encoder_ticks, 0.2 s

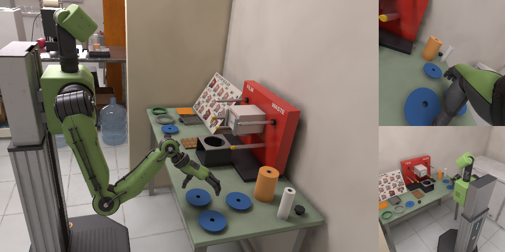R joints 11 22 124 -93 34, 511 -292 74, 16 -4 -99, 86 -49 16, 96, tips 15 -23 117, 21 114 120, 4 114 120, -12 115 117. Torso joints 583. Base. Camera 176 -1098 775, 28 85 -44, 96 -27 8
2168,2298,3456,991,2439,96,15,-23,117,21,114,120,4,114,120,-12,115,117,583,0,0,2048

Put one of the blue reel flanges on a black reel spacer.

2184,2285,3453,936,2412,96,15,-20,118,21,113,120,4,115,121,-12,115,117,583,0,0,2048
